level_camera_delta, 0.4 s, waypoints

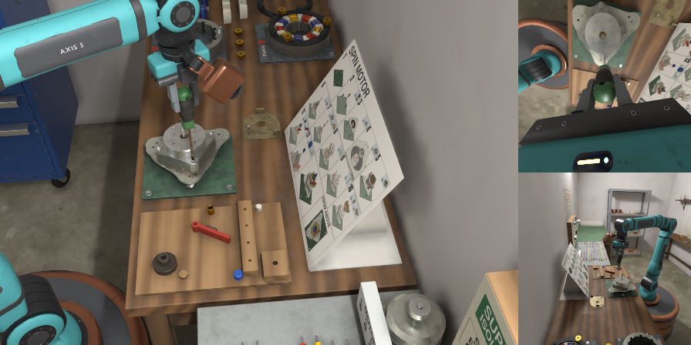R -161 760 922, 0 100 0, 87 0 50, 31. Camera 1801, -1 73 69, 100 1 0

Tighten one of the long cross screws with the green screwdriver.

R499501501500614500490
